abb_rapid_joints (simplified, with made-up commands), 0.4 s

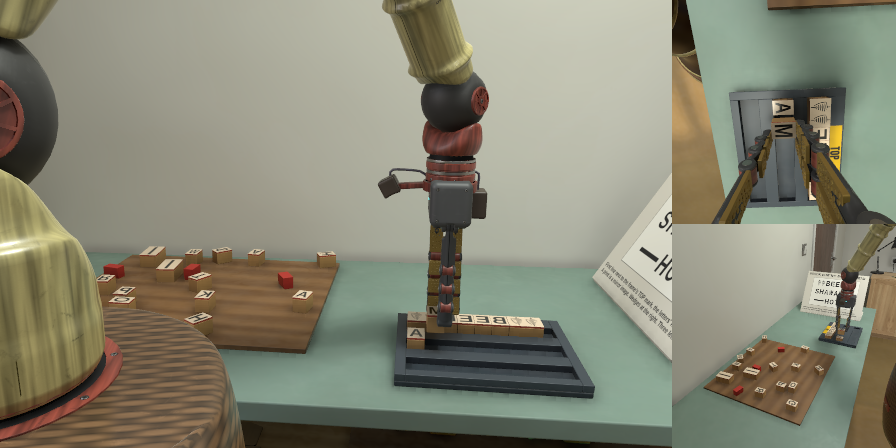R joints 55 20 33 93 0 34 50, 346 -453 77, 0 0 -100, 96 -27 0, 33. Torso joints 231. Base. Camera -392 -195 386, 96 -14 -25, -14 -99 0
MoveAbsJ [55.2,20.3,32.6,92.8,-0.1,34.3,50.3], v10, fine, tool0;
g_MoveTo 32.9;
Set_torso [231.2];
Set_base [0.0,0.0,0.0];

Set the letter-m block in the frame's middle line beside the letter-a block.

MoveAbsJ [55.0,21.4,33.4,92.4,-0.1,32.8,50.5], v50, fine, tool0;
g_MoveTo 24.2;
Set_base [0.2,0.1,0.0];
